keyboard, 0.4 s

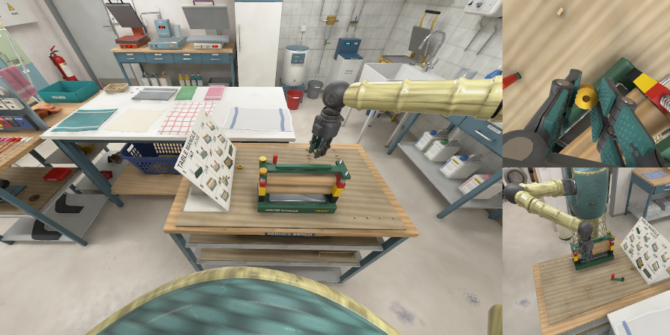R 273 476 571, 0 100 1, 43 1 -90, 23. Base. Camera 685, 0 71 70, 100 0 0

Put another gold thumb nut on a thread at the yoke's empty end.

> d33 r57 s48 q41 x5
